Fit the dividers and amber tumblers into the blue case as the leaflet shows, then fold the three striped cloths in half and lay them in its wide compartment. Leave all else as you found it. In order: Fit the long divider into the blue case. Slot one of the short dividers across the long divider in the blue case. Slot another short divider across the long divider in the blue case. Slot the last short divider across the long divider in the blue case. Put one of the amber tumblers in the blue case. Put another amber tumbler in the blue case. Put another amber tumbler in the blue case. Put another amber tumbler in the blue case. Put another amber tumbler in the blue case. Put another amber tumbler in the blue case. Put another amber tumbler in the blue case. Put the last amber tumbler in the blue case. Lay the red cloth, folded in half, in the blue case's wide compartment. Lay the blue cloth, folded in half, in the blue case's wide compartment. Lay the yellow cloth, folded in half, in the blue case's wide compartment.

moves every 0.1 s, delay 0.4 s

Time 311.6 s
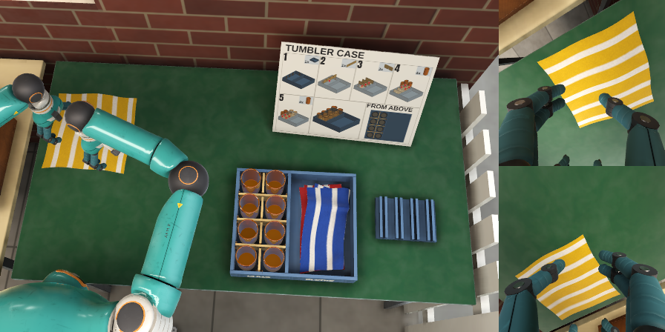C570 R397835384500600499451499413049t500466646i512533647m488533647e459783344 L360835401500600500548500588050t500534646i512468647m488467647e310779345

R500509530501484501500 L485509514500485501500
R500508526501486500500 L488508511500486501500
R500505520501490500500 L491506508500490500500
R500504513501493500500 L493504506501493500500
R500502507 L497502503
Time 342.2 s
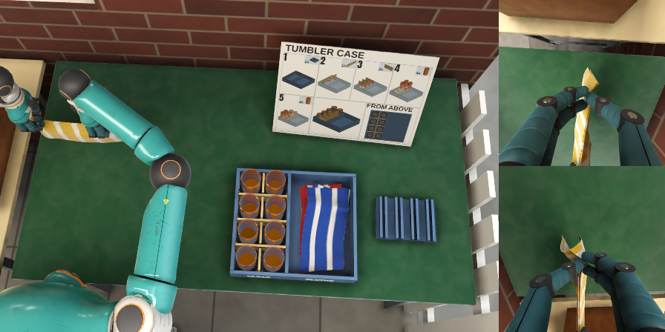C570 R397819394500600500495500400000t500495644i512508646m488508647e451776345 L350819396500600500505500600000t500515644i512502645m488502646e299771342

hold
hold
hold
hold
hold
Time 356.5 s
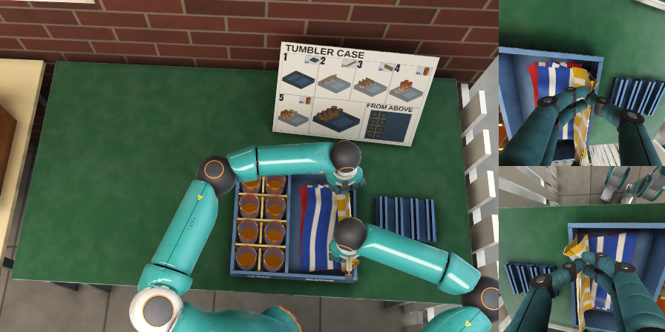C570 R559834312515599499401515501000t500496644i512507646m488507646e617772277 L559834356514599499599486499000t500515644i512502645m488502646e477781346

R499495500 L500495501
L499499501
R497503500 L497503501
R496506500 L496506500
R495508500 L494508500
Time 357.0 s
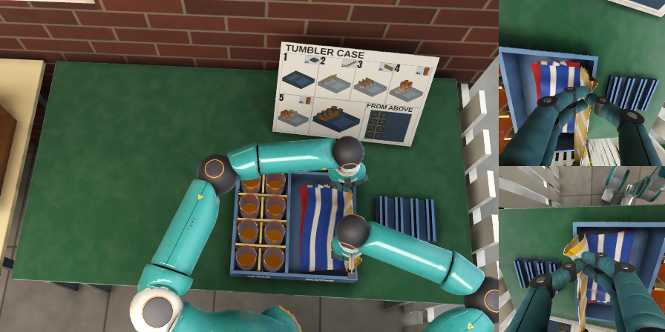C570 R560828312515599499401515501000t500496644i512507646m488507646e616769276 L559828356514599499599486499000t500515644i512502645m488502646e477778346

R493509500 L493509500
R491509500500500501500 L492509501500499501500
R491509500 L491509501
R491510500500500502500 L490509501500500502500
R490509500500500503500 L490509500500500503500
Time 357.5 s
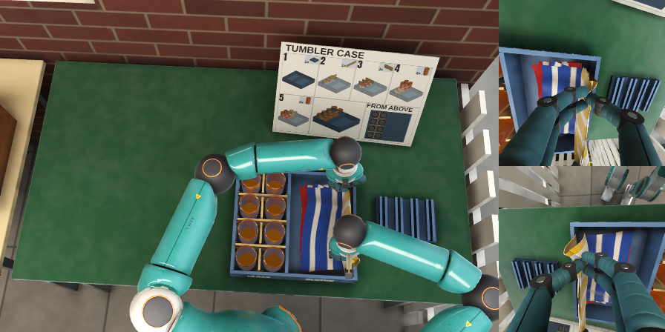C570 R558831312515599499401515501000t500496644i512507646m488507646e615771279 L557830357514599499599486499000t500515644i512502645m488502646e474780347

R494505500 L494505500
R498502500 L498502500
hold
hold
hold
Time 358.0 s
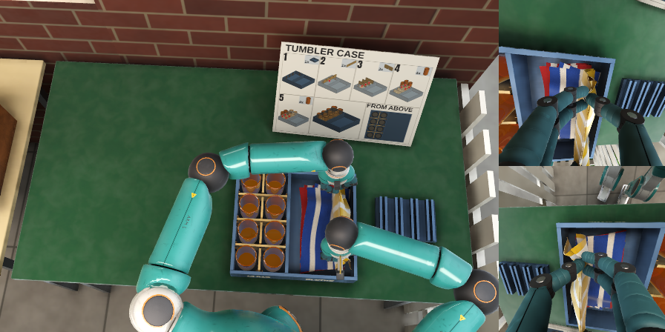C570 R553836312512599499401512501000t500496644i512507646m488507646e613775281 L552835357511599499599489500000t500515644i512502645m488502646e471782348

R494503500500499502500 L494503501500501502500
R488506500500499505500 L488506501501501504500
R486510500500500506500 L485509501501501506500
R485512500500500506500 L485511502500500506500
R486514500500500507500 L486514501500500507500
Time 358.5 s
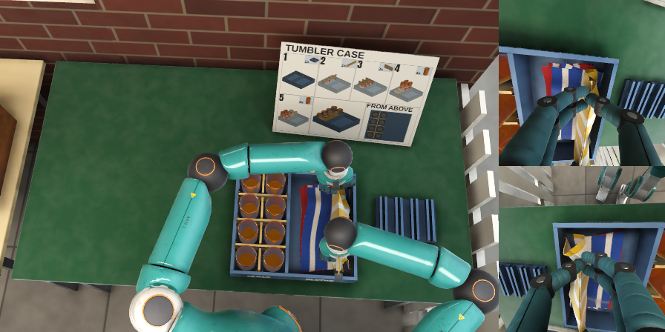C570 R552836312511599499401511500000t500496644i512507646m488507646e613775281 L551836357510600499600490499000t500515644i512502645m488502646e471782348

R487515500500500508500 L486515501501500508500
R488516500501500508500 L488515501501500508500
R489516500501500508500 L490516501500500508500
R491516500500500508500 L491516501500500508500
R493516500500500508500e505512493 L492515501501500508500
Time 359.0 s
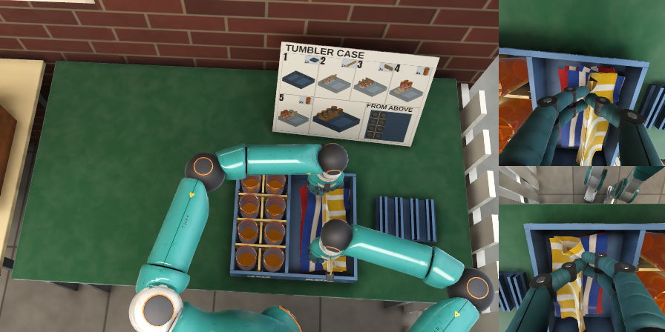C570 R544843312498600499400498500000t500496644i512507646m488507646e613782282 L543842357497600500600503499000t500515644i512502645m488502646e470784348

R494514499501500507500 L494513501501500507500
R495512499501500506500 L495511500501500505500
R496510499500500504500 L496510500500499503500
R497506500 L497506501500499502500
R498503500500500501500 L499503501
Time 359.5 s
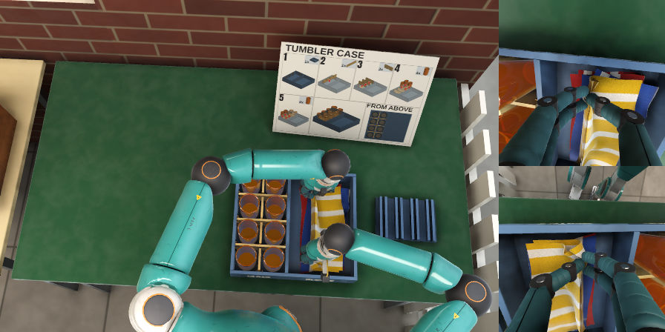C570 R539852313484599500401484500000t500496644i512507646m488507646e615789280 L538850358483599501599517499000t500515644i512502645m488502646e474786347

R500502499
R501501499 L500501500
hold
Lm500509495
R500500500t500506496i500495498m500493497 L500499501t500492497i500503497m500503497
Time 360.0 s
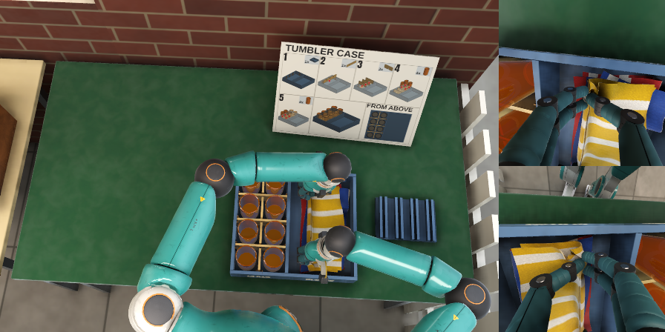C570 R537855313480598501402480500000t500496644i512507646m488507646e615792279 L536853358479598501598521499000t500515644i512502645m488502646e475788346

R500499500t500495499i500504500m500503499 L501498501t500499499i500490500m500490500
R500498499t500486501i500511501m500510500 L501498500t500505501i500483501m500481501
R500498499t500485501i500512501m500512500 L500498500t500507502i500481501m500481501
R500497501t500487502m500511501 L500497500i500485501m500484501
R500497501t500494501m500505501 L500497500t500503501i500492501m500493501
Rt500498500
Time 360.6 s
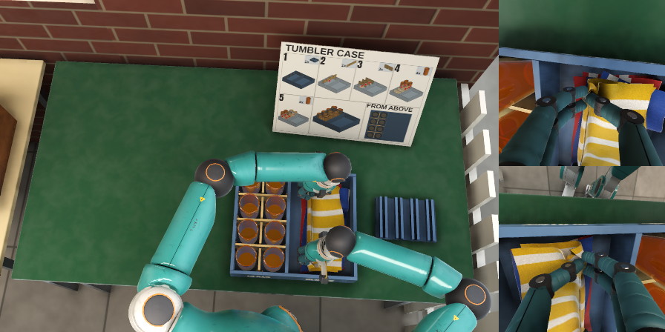C570 R537854312480598500402480500000t500493644i512508645m488508646e615792279 L536853358480598501598520499000t500513643i512498645m488498645e475787346

hold
hold
hold
hold
hold
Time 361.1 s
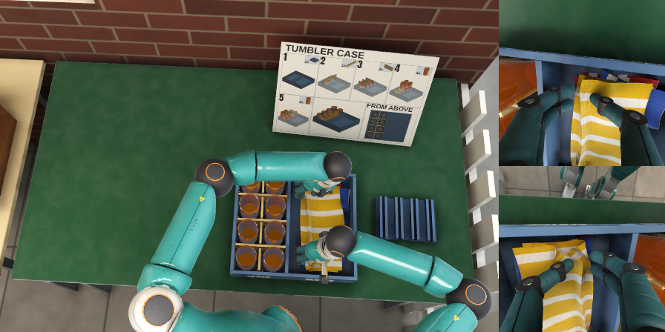C570 R537853312480598500402480500023t500480645i512519646m488519647e615791279 L536852358480598501598520499023t500520646i512481647m488481647e475787346

hold
R500498501 L500498500
R499496502 L499496500
R498493503499501500500 L498493500
R498491504 L497491500
R498489504500500500500 L497489500
R499486503 L499486500
R502482502500500499500 L502481500
R505478500500500497500t500496500i500505500m500505499 L505477500500500498500t500504500i500496500m500496500
R508474499500500496500t500487500i500513500m500513499 L508474500499500496500t500512500i500488500m500488500
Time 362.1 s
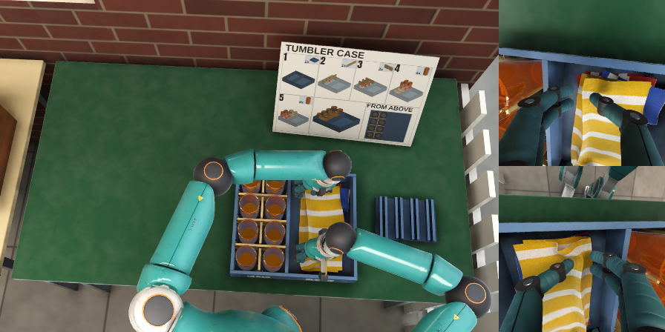C570 R536850314480598500402480501023t500479645i512519646m488519647e614789280 L535849358479598501598521499023t500520646i512481647m488481647e473785347

R510472500500500494500t500487500i500513500 L510472500499500494500t500513500i500487500m500486500
R511471500500500493500m500510500 L511471500500500493500t500510500
R510471500499500492500 L510471499500500492500
R509475500499500492500e495477503 L509475499499500493500
R507479500499500493500e495480503 L508479500499500494500
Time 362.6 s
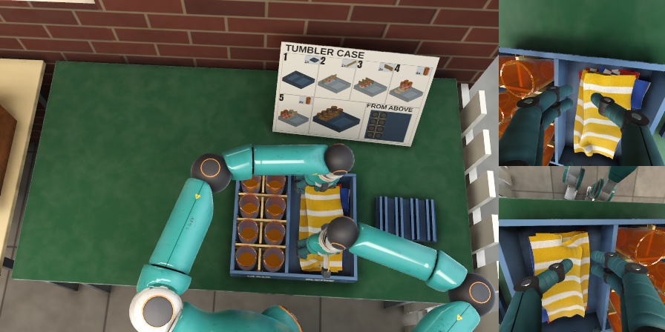C570 R539838314485599500401485501036t500473645i512526647m488526646e614781280 L538837358484599500599516499035t500527646i512475647m488475647e473778347

R506485500499500495500e496487502 L506484500500500495500
R504490500500500497500 L504489500500500497500
L502494500500500498500
hold
R500500500
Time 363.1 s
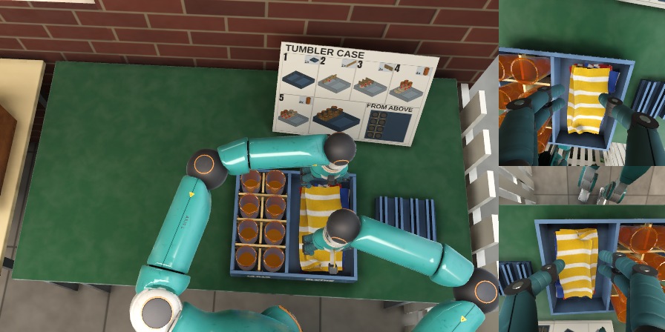C570 R544824314498600499400498501049t500466645i512533646m488533646e612770282 L543823357497600500600503499050t500534646i512467647m488467647e471773347

hold
Rt500495500i500505500m500505500 L498499500t500504500i500496500m500497500
R504498497t500487500i500513500m500513500 L491493500t500512500i500488500m500488500
R508497494500501500500t500479500i500521500m500521500 L482487501t500520500i500480500m500480500
R513495491500502500500t500477500i500525500m500526500 L472480501t500525500i500474500m500474500
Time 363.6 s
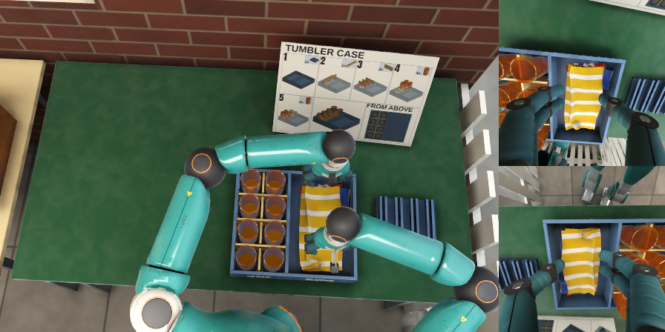C570 R545822314500600499400500501050t500466645i512533646m488533646e612769282 L544821357499600500600501499050t500534646i512467647m488467647e471773347

R516493488500503499500t500473500i500523500m500525500 L464476500t500527500i500474500m500475500
R517493487t500479500i500518500m500518500 L459480497499501500500t500520500i500477499m500477499
R517493488500502500500t500488500 L456487493499502500500t500514499m500486499
R517493488499503500500t500496501i500509500m500508500 L454494491499503501500m500492499
R517493487499503500500t500496500 L454497489499503501500
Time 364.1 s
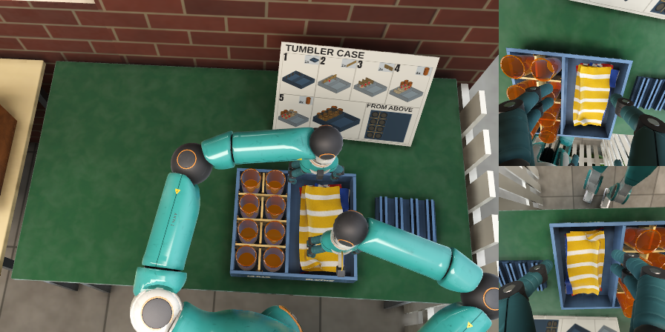C570 R551820310500600500400500504110t500435646i512562647m488563647e616768276 L530812357500600501600500499110t500564646i512437648m488437648e459769350

R517493488500503500500 L454498488500503501500t500502500i500499500
R517492488t500498499i500501500m500501500 L454498488500503500500
R517492488500502500500 L454498488499504500500
R517493487500503500500 L454498488
R517493487500503499500e508492477 L455498488499503501500e455493482
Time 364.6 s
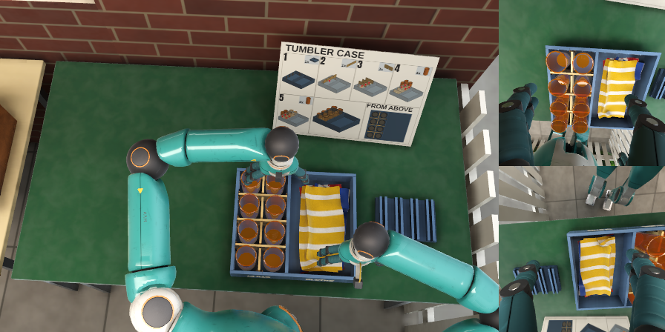C570 R561816303500600500400500509126t500424646i512574647m488574647e623766265 L505809352499600501600501493126t500575645i512426646m488426646e434767349

R517493488499503499500 L455499488499504501500
R517493488 L455498488499503500500
R517493488500502500500 L454498489499503500500
R517493487500503500500 L454498489500503500500
R517493488500503500500 L455498488500503500500
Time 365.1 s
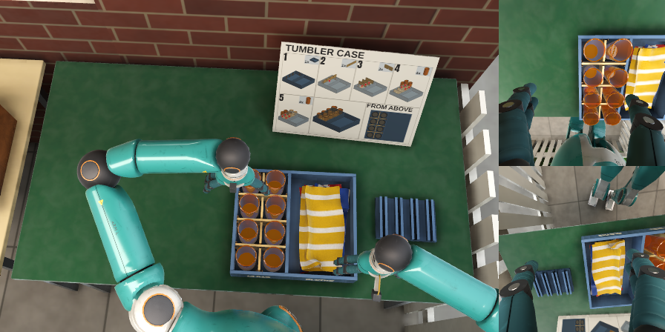C570 R569812297500600500401500514126t500425645i512574647m488574647e629763253 L482808345500600500599501487126t500575646i512426646m488426646e409765340

R516494489 L459498489500503501500
R513494491500502499500 L465498491
R510496493 L474499494499502500500
R507497495499501500500 L482499496
L490500498
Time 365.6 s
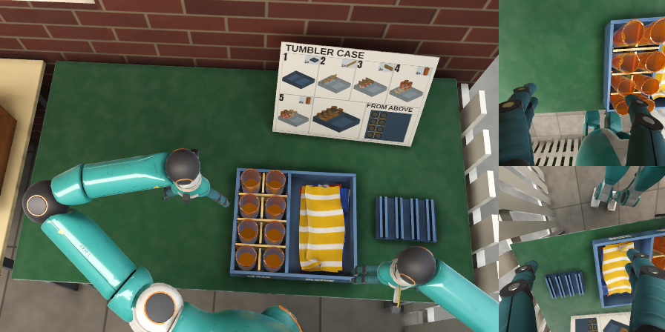C570 R578808290500600500402500518126t500425645i512574647m488574647e632761239 L457807339500600501598500482126t500575646i512426646m488426646e386760319

hold
hold
hold
hold
hold
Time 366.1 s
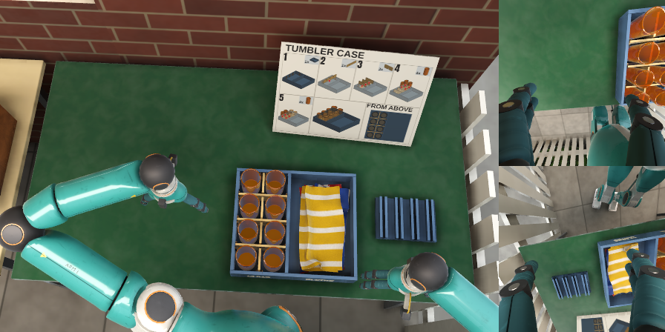C570 R581807288500600499402500519126t500425645i512574647m488574647e632760235 L449807337500600500598500480126t500575646i512426646m488426646e380757309

hold
hold
hold
hold
hold
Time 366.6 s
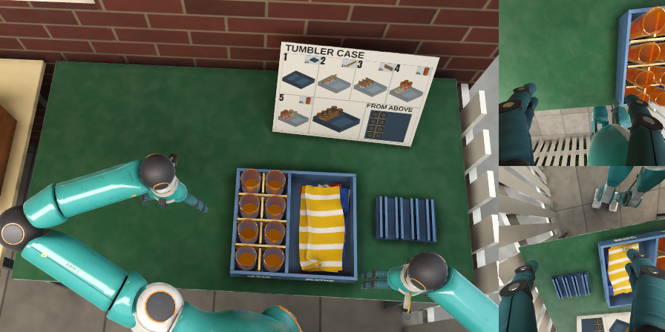C570 R581807288500600499402500519126t500425645i512574647m488574647e632760235 L449807337500600500598500480126t500575646i512426646m488426646e380757309

hold
hold
hold
hold
hold
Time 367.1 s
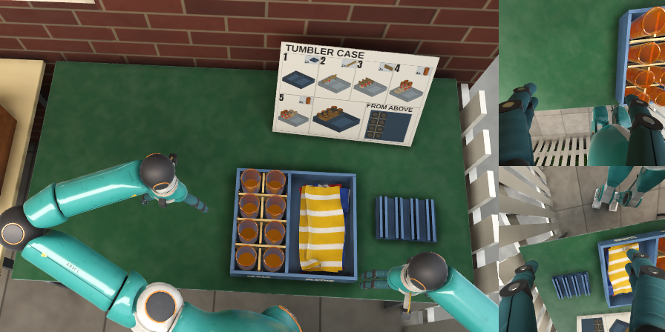C570 R581807288500600499402500519126t500425645i512574647m488574647e632760235 L449807337500600500598500480126t500575646i512426646m488426646e380757309

done
